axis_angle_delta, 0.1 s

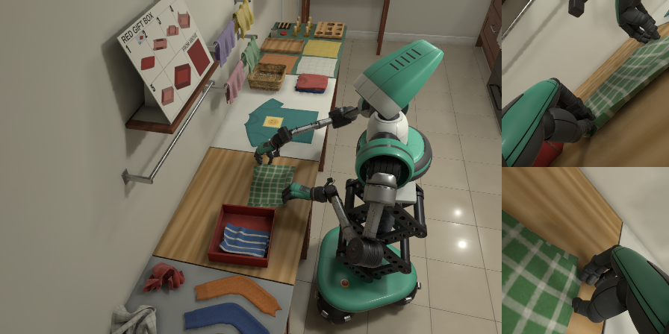R 555 -116 16, -1 -12 -99, 100 0 -1, 28, tips 15 25 124, 21 67 126, 4 68 126, -12 69 122, -28 71 109. L 400 109 28, 58 1 -81, -80 18 -57, 0, tips 14 -43 124, 22 -50 125, 3 -51 126, -13 -47 122, -28 -49 110. Base. Camera 195 1247 1303, 22 -70 -68, -97 -25 -6

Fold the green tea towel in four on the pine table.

right position: 0.4 0.2 -0.1; rotation: 0.03 0.12 0.99 0.8; gripper: 2.8; thumb: 0.0 -0.1 0.0; index: 0.0 0.2 0.0; middle: 0.0 0.1 0.0; ring: 0.0 0.0 0.0; little: 0.0 0.0 0.0
left position: 0.0 0.0 0.0; rotation: -0.98 -0.19 -0.03 0.1; gripper: 0.0; thumb: 0.8 -4.1 -2.6; index: -0.3 2.5 -1.3; middle: 0.2 1.4 -0.8; little: 0.0 0.0 0.0
base: 0.0 0.0 0.0
